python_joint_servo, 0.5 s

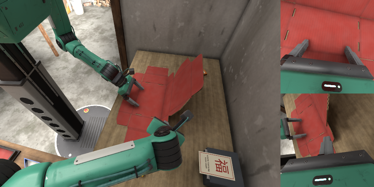R joints 25 38 -33 82 85 -69 -48, 597 -232 136, 11 68 -73, 87 -41 -26, 0. L joints -7 0 -37 94 -28 -51 36, 474 -10 18, 67 -11 -73, -17 -99 0, 109. Torso joints 841. Base. Camera 534 -484 633, -7 62 -78, 100 7 -3
right.servo_j([0.443, 0.663, -0.580, 1.435, 1.478, -1.196, -0.829])
right.gripper.move(0.000)
left.servo_j([-0.116, 0.000, -0.647, 1.633, -0.487, -0.890, 0.632])
left.gripper.move(0.109)
torso.move(0.841)
base.move(0.000, 0.000, 0.000)

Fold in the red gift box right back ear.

right.servo_j([0.422, 0.657, -0.560, 1.330, 1.479, -1.172, -0.650])
left.servo_j([-0.107, -0.007, -0.645, 1.596, -0.484, -0.891, 0.634])
left.gripper.move(0.110)
torso.move(0.840)
